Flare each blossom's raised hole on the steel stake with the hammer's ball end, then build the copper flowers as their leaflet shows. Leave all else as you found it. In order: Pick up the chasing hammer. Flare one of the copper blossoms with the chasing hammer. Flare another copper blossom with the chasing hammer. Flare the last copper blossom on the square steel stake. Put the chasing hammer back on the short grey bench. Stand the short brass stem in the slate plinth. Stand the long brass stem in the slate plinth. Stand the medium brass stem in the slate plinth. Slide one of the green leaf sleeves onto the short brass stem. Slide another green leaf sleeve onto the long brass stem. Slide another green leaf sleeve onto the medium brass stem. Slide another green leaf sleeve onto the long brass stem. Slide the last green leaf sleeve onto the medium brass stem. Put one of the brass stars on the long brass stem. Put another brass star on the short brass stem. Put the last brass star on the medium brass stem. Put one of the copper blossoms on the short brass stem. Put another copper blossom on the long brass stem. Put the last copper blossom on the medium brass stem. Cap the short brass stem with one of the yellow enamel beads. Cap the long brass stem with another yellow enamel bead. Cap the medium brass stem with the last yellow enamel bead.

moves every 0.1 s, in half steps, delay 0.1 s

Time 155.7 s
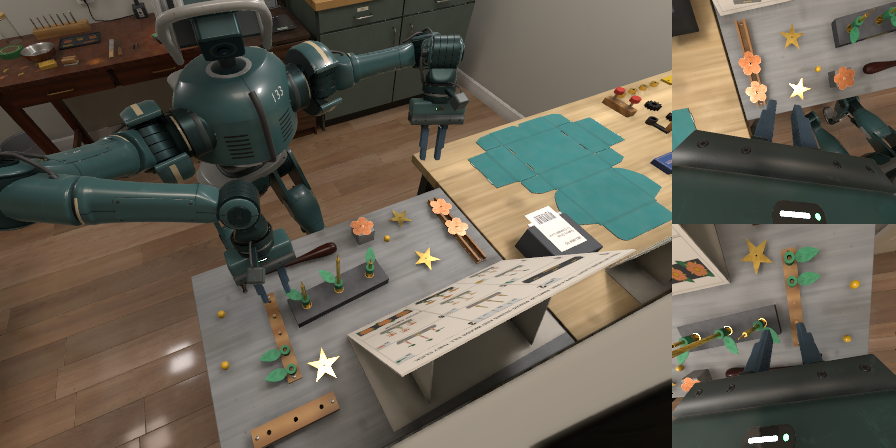C553 R469648315505597475405498470034e395575324 L553629395499594466400500503022e563606483

R517532431486590503500e578522492
R519534433480588503500e582530494
R521534437478578501500e576534496
R521534445480564499500e566542495
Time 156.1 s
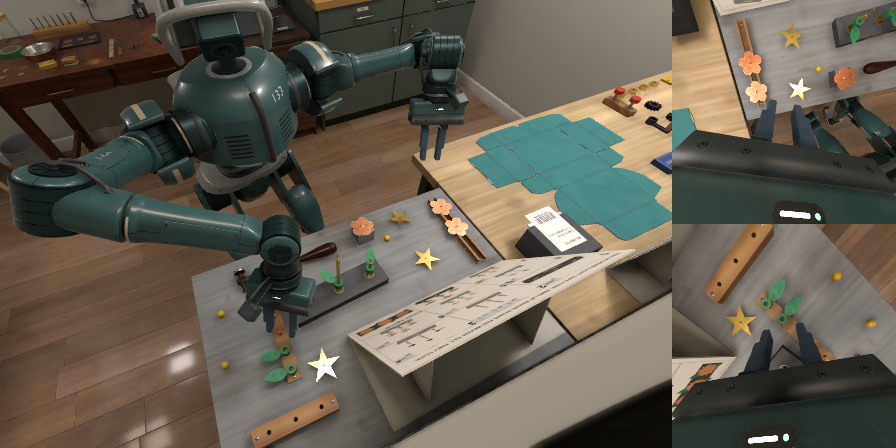C553 R472655300483593467407496537034e413580323 L553629395499594466400500503022e563607483

R518528461486538499500e546536496
R513520475494514500500
R509510488498504500500
R504504496
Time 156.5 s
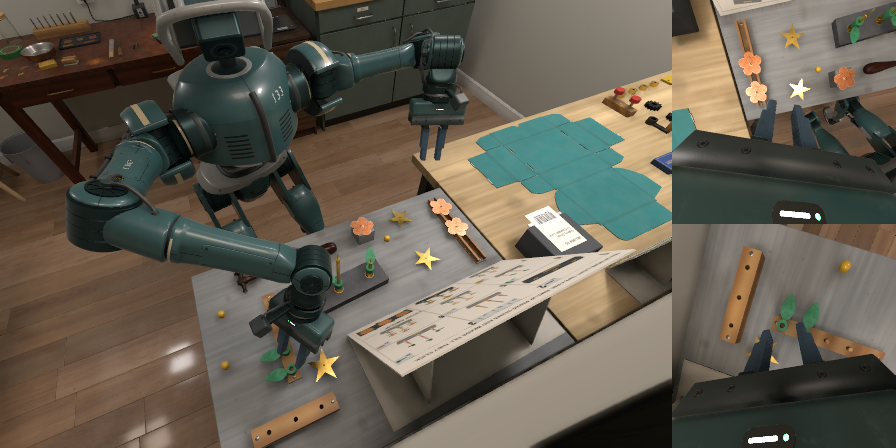C553 R476660292474590465419500559034e420586322 L553629395499594466400500503022e563606483

hold
hold
R498508498500498500496
R496518494
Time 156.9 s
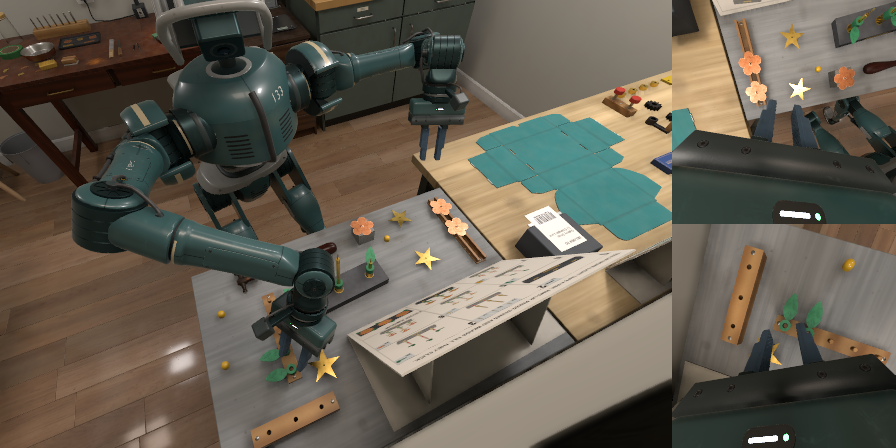C553 R476661292474590465419500559034e420586322 L553629395499594466400500503022e563607483

R494534492498498498500
R494544490498496498500
R494536492
R496520494e498518494
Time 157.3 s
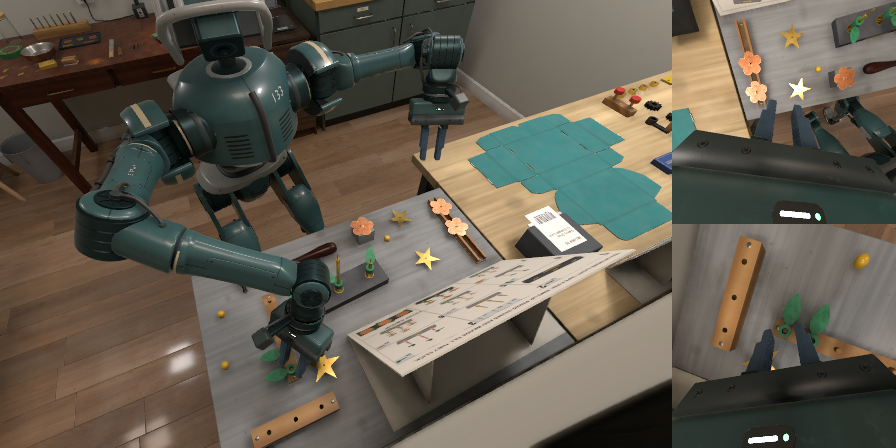C553 R475669290475590464418501557030e419590321 L553629395499594466400500503022e563607483

R498510498e496516494
R500508500500500500480e496516494
R500504500
hold
